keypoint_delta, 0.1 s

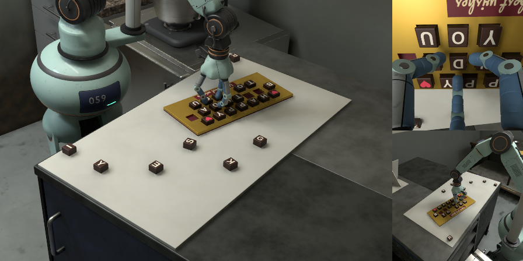R 86 989 1615, -2 100 1, 99 2 12, 37, tips 0 -28 147, 23 14 146, -22 13 146. Base. Camera 1962, 2 56 83, 100 -3 0

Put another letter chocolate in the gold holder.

R500499499495500499503500501t500496500i505502501m495503501 B500500500
